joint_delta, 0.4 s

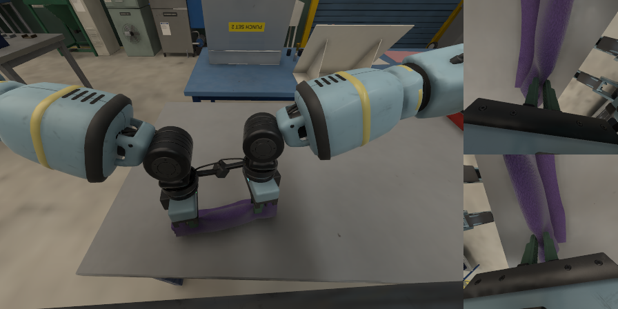R joints 140 21 -118 114 110 -67 -17, 389 -77 69, -16 -3 -99, 98 14 -17, 13. L joints 140 24 -118 122 107 -63 5, 362 82 67, -15 -2 -99, -98 -14 15, 11. Torso joints 376. Base. Head -3 48. Camera 204 -4 476, 67 -3 -74, -5 -100 0

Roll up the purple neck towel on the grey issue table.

R453487523397612410399495 L449511528411622438380497 B500500500
